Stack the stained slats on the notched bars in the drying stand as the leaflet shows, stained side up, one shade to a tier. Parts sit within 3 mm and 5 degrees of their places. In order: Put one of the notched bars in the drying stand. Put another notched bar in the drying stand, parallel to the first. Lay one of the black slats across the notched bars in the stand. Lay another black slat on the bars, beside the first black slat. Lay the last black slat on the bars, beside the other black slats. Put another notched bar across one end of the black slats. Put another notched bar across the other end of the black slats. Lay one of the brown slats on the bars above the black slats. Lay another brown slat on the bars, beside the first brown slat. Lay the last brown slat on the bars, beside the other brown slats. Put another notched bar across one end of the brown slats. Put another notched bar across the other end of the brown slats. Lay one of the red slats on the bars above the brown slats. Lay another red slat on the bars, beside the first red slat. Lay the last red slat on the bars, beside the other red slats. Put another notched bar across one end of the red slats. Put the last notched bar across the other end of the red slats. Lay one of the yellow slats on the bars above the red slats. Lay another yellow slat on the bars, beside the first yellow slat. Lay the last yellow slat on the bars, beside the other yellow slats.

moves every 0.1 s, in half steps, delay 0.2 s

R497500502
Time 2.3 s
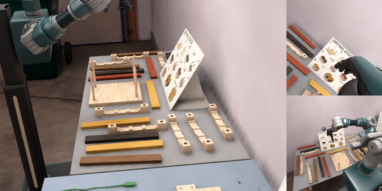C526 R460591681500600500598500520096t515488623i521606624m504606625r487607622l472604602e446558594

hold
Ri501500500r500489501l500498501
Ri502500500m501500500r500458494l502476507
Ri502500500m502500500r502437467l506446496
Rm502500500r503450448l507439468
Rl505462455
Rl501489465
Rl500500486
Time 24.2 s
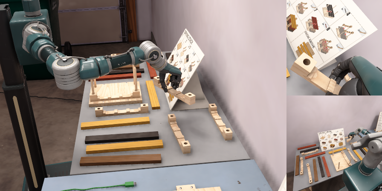C526 R516654589501600501580498560022t515529624i523566625m506566625r490542556l478542551e422613539

R430466579501468502500
R430466579501468502500
R428468580501468502500
R428470580500468500500
R428472580500468500500e515494509
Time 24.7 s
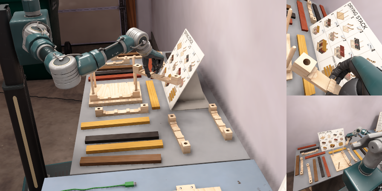C526 R497645610501600501559499581022t515529624i523566625m506566625r490542556l478542551e421611538

R429472578501470502500
R430472579501470502500
R430476579500470500500
R428478580500470500500
R427478581501472502500
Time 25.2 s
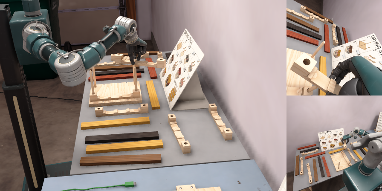C526 R478638631500600501534499594022t515529624i523566625m506566625r490542556l478542551e426611542

R427482581501472502500e543496541
R428486580500472500500
R428492580500474500500
R427502579500478500500
R436518570500482500500
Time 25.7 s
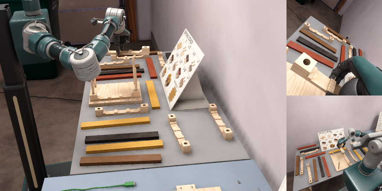C526 R459633652500600501507499600022t515529624i523566625m506566625r490542556l478542551e438610553

R447530558500486500500
R467536534
R484534515
R493520504
hold
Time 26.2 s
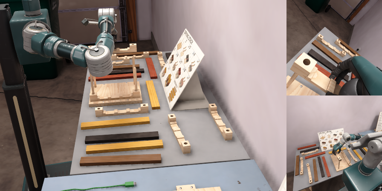C526 R444639668500600500492500600022t515529624i523566625m506566625r490542556l478542551e448614566

hold
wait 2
R498500501
R500502500
Rt502532486r499501500
hold
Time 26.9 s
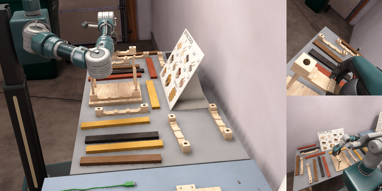C526 R444641669500600500492500600022t515529624i523566625m506566625r490542556l478542551e447615566

hold
R497502502502498499500
R496506501502496496500
R497508499
R498510501
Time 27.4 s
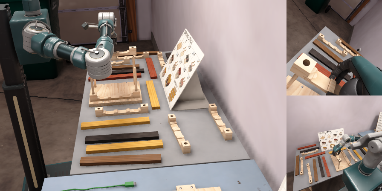C526 R444642668500600501491499600022t515529623i523566625m506566625r490543556l478542551e447616565

R498512501e497498495
R497514502
R497516502
R497518502
R498524501
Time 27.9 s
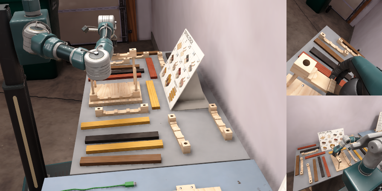C526 R444646668501600502491499600022t515529623i523566625m506566625r490543556l478542551e446616564

R497534499
R497548502
R497564502
R497576502
R496584501
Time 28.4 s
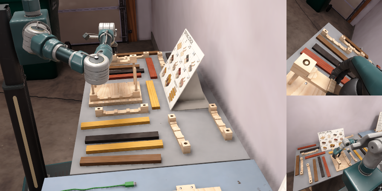C526 R444655668501600502491499600022t515529623i523566625m506566625r490543556l478542551e445621563

R494588502
R497584502
R496566501
R496560501t505533486i498484495
R497532507t504521491i499488496m500493498
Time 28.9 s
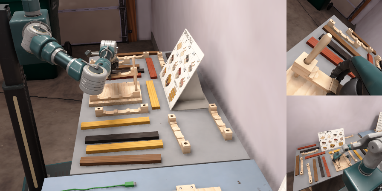C526 R444677668501600502491498600016t514532623i523563624m506562623r490543556l478542551e441631562

R498524504i499492498m500497500
R498528504t502514495i499494499m500498501r500501500e499504503
R498530504t502511496i499496499m500501501
Rt501506499i500499500m500504502
Rt500502501i501501501m500506503
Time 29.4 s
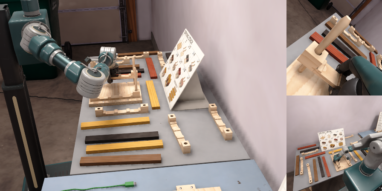C526 R444681668504600504491496599000t516543620i522555623m506551620r490543555l478542551e439634562

Rt500499501i501503501m500506503
Rt500498501i501504501m501505502
R497526499t500498500i500504501m501504501r500500501
R498514501492502510500t499495501i500506501m500506501r500500503l500499501
R498500501492502513500t499488502i500511502m500510502r500499507l501499503
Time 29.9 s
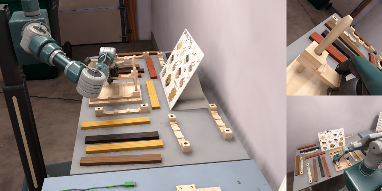C526 R444682669505600505491495599006t516537622i523558624m506559623r490542553l478542550e439634562

R499498503t499485502i501513501m500513501r500498512l501498507
Rt500487501m500510501r500499511l501499505
Rt500493500i500505500r500500507
Rr500500504l500500502
Rr500501504
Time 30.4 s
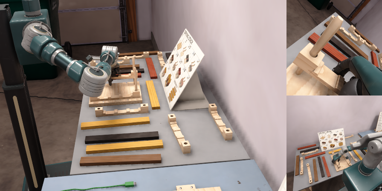C526 R444681669500600502492498600037t515521624i524572625m506573625r490540564l479540557e440633563

R497500502l500500502
R498486501498500504500
R501472502497500507500r499500502
R501464502500500507500r500500499l500499501
R498468501499500506500r500500498
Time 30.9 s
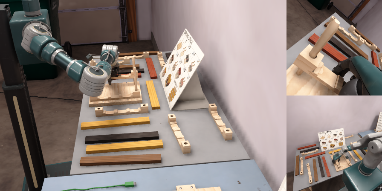C526 R444679669498600501492498600039t515520624i523573625m506574625r490541568l478540559e440633563

R498478501
R499488503
R499494503
hold
hold
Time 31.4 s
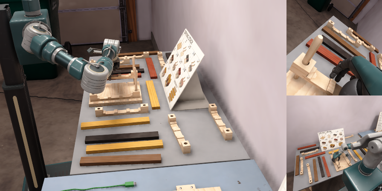C526 R445673669495600501492499600039t515520624i523573625m506574625r490541567l478539560e442630563

hold
Rt500505500i500494500m500494500
Rt500511500i500489500m500489500
Rt500504499i500498499m500498499r500500499
Rt501516496i499493498m500493497r500500497l501501498
Rt503527491i498487496m500488495
Rt504534486i498483495m499484494r500500497l501501497
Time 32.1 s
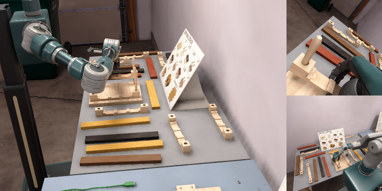C526 R445673669495600501492499600026t515526624i524567626m506567626r490541566l478539560e442630563

Rr500500497
Rt504534486i498483495m499484494r500500497l500500498
R497498502t504533486i498483494r500500497l500500498
R498496501501500497500r500500497l500500498
R497494499501500494500l500501498
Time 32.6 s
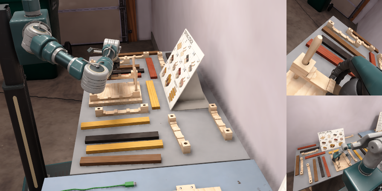C526 R445673669495600501492499600022t515529624i523566625m506566624r490541562l479540556e442630563

R497492499502500492500r500501497l500501498
hold
R498492501m499484492r500501498l500501498
hold
hold
